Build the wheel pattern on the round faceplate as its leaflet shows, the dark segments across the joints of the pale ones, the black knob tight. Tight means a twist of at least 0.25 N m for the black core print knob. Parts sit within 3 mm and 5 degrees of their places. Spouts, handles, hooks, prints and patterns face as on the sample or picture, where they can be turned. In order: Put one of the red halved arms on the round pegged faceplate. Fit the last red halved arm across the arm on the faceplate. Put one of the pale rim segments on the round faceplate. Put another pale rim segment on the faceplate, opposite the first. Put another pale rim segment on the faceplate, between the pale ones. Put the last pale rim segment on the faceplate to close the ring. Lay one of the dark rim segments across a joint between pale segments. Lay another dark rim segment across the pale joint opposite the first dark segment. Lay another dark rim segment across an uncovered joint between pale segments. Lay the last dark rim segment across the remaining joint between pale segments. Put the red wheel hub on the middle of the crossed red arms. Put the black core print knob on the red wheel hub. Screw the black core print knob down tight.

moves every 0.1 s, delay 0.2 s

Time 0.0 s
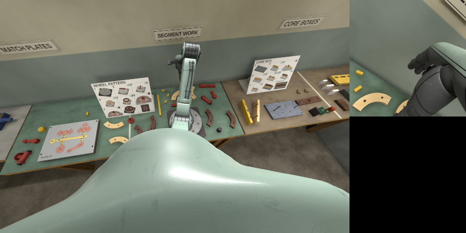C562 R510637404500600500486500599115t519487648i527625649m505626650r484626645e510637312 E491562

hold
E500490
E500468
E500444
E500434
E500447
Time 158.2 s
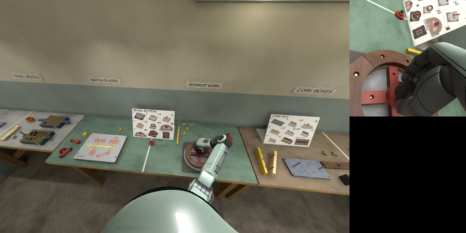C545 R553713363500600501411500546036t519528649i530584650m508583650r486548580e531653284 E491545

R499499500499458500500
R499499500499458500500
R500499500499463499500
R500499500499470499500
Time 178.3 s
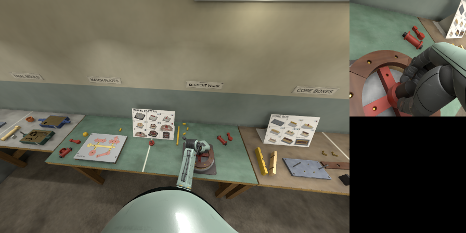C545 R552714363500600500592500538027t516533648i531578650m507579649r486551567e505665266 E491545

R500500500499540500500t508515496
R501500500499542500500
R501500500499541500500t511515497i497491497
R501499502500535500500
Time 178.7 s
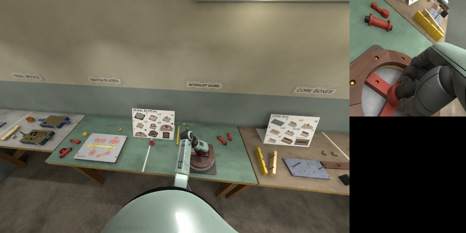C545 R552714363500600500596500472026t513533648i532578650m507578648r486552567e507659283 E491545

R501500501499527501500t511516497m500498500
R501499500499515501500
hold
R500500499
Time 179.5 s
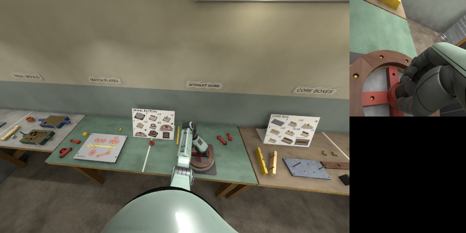C545 R552713363500600499578499437027t518532649i531578650m507579649r486552567e510652296 E491545

R500500499501490500500
R500500499500482500500t500499500m500501500
R500500500500472500500i500501500m500502500
R499501500500463500500t500498500i500503500m500503500
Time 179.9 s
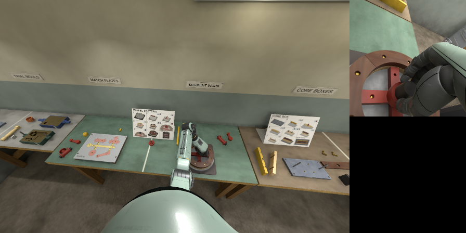C545 R553713363500600500586500449031t519530649i531579650m508580649r486552567e508655291 E491545

R499500499500459500500t500498499m500502500
R500500499501459500500
R500500500501461500500i500502500r500498505
R500500500501463500500t501501500r500496508
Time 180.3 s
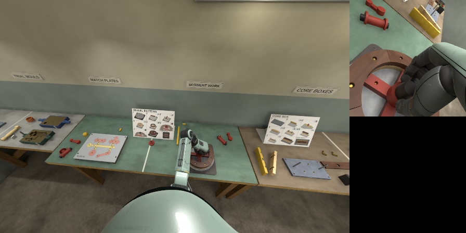C545 R553713363500600499600500506036t518528648i531582650m508583649r486552567e506663274 E491545

R500500500501465500500m501501500r500497509
R500500500501467500500r500499507
R500500500501469500500r500500505
R500500500501470500500
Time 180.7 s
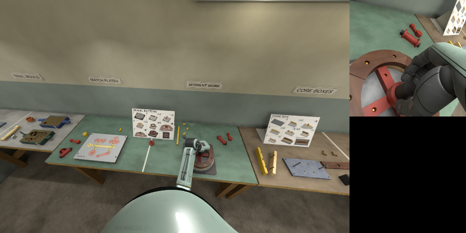C545 R552713363500600499582500557036t519529648i531583650m508583650r486548576e505666261 E491545

R500500500501471500500
R500500500501472500500
R500499500501472501500
R500500500500472501500
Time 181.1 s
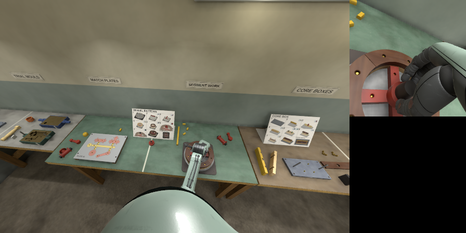C545 R552714363501600500549500587036t519529648i531583650m509584650r486548579e506667257 E491545

R501500500500471500500
R501500500500470500500
R500500500500470501500
R500500500500472501500
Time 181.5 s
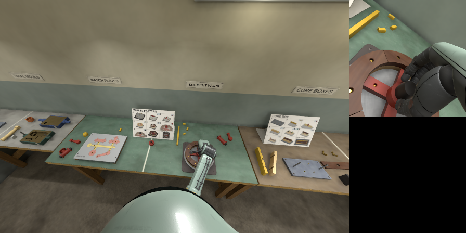C545 R552713363501600500506500600036t519529648i531583650m509584650r486548579e511666260 E491545

R501500500500474500500
R500500500500482500500
hold
hold
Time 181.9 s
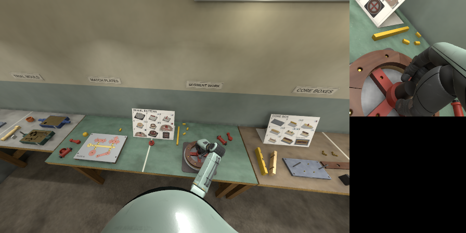C545 R552713363501600501469499595036t519529648i531583650m509584650r486548579e517664265 E491545

R500500499499500500500
hold
R500500500500500500500i500499500
Rt500503500i500495500m500496500
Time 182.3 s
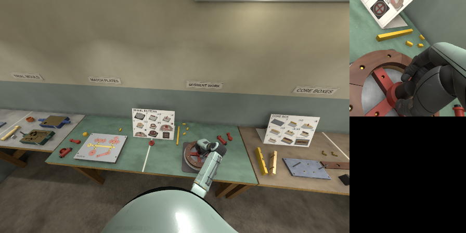C545 R553713363500600500468500595036t519529648i531583650m509584650r486548579e517664266 E491545

Rt500507500i500494500m500493500
Rt500510500i500494500m500490500
Rt500499500i500499500m500499500
Rt501510497i499493498m499496498r500500499
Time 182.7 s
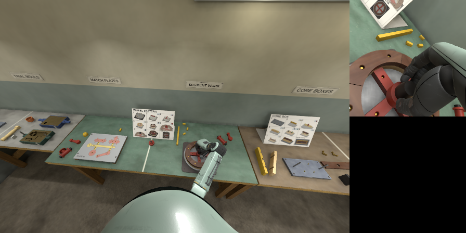C545 R552713363500600501468500595029t519531649i531579651m509579651r486548579e517664266 E491545

R500501500500501500500t503526491i498486495m499489494r500500497
R500500500500507500500t505541484i497479493m499482492r500500496
R500499500500515500500t505541484i497479493m499482492
R500499500500519500500i497479493m499481492r500500497
